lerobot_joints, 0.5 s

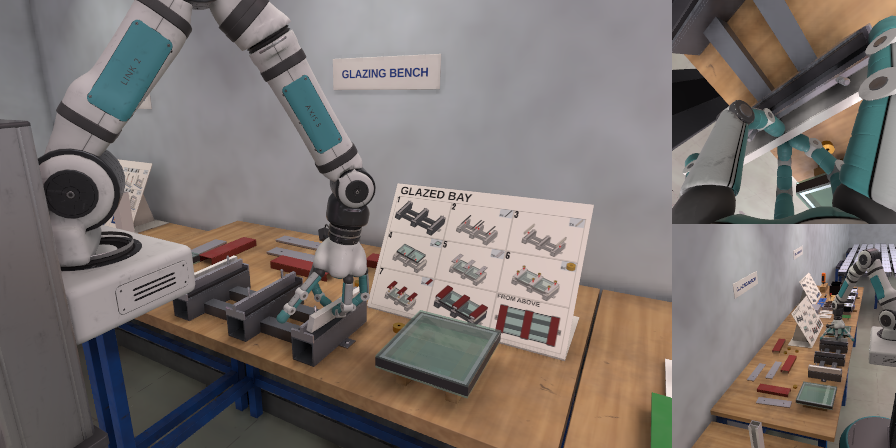R joints 39 27 124 9 37 44, 382 -226 82, -5 16 -99, -1 -99 -16, 11, tips 0 -12 133, 112 -36 130, 7 12 133, -7 12 133, -112 -36 130. Torso joints 753. Base. Camera -305 -687 512, 80 52 -30, 54 -84 -2
{"j1.pos": 38.5, "j2.pos": 27.4, "j3.pos": 123.6, "j4.pos": 8.9, "j5.pos": 37.2, "j6.pos": 44.4, "grip.pos": 7, "thumb_x.pos": 0.0, "thumb_y.pos": -12.3, "thumb_z.pos": 132.7, "index_x.pos": 111.6, "index_y.pos": -36.3, "index_z.pos": 129.5, "middle_x.pos": 6.9, "middle_y.pos": 11.8, "middle_z.pos": 133.0, "ring_x.pos": -7.5, "ring_y.pos": 11.6, "ring_z.pos": 133.5, "little_x.pos": -111.9, "little_y.pos": -36.5, "little_z.pos": 129.9, "t1.pos": 752.8, "forward.pos": 0.0, "left.pos": 0.0, "turn_left.pos": 0.0}

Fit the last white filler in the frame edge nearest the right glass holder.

{"j1.pos": 40.0, "j2.pos": 27.5, "j3.pos": 125.6, "j4.pos": 13.8, "j5.pos": 32.9, "j6.pos": 38.1, "grip.pos": 0, "thumb_x.pos": 0.0, "thumb_y.pos": -6.8, "thumb_z.pos": 129.1, "index_x.pos": 111.9, "index_y.pos": -36.5, "index_z.pos": 129.3, "middle_x.pos": 5.3, "middle_y.pos": 6.6, "middle_z.pos": 129.1, "ring_x.pos": -5.0, "ring_y.pos": 6.1, "ring_z.pos": 129.4, "little_x.pos": -112.1, "little_y.pos": -36.6, "little_z.pos": 129.7, "t1.pos": 752.7, "forward.pos": 0.1, "left.pos": 0.0, "turn_left.pos": 0.0}
